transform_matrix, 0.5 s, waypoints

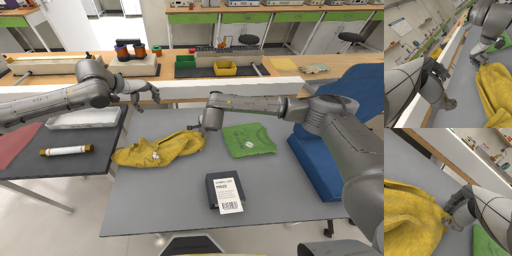R 625 -83 19, 0 0 -100, 100 0 0, 17, tips 16 37 133, 24 69 135, 7 72 135, -11 70 131. L 638 153 203, 11 -13 -99, -64 75 -17, 61, tips 12 -12 134, 25 -90 135, 6 -89 135, -11 -90 131. Base. Head -3 49. Camera 134 -3 624, 66 -3 -75, -5 -100 0
right matrix: 0.001 1.000 -0.002 0.625 1.000 -0.001 -0.001 -0.083 -0.001 -0.002 -1.000 0.019; gripper: 0.017; thumb: 0.016 0.037 0.133; index: 0.024 0.069 0.135; middle: 0.007 0.072 0.135; ring: -0.011 0.070 0.131
left matrix: -0.763 -0.637 0.107 0.638 -0.646 0.752 -0.132 0.153 0.004 -0.170 -0.986 0.203; gripper: 0.061; thumb: 0.012 -0.012 0.134; index: 0.025 -0.090 0.135; middle: 0.006 -0.089 0.135; ring: -0.011 -0.090 0.131
base: 0.000 0.000 0.000
head: -0.051 0.850

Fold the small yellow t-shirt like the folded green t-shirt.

right matrix: -0.010 1.000 -0.001 0.625 1.000 0.010 0.000 -0.083 0.000 -0.001 -1.000 0.015; gripper: 0.014; thumb: 0.016 0.040 0.133; index: 0.024 0.065 0.134; middle: 0.007 0.070 0.134; ring: -0.011 0.066 0.131
left matrix: -0.767 -0.632 0.110 0.637 -0.641 0.756 -0.134 0.152 0.002 -0.174 -0.985 0.202; thumb: 0.013 -0.012 0.134; index: 0.025 -0.089 0.135
base: 0.001 -0.001 0.000
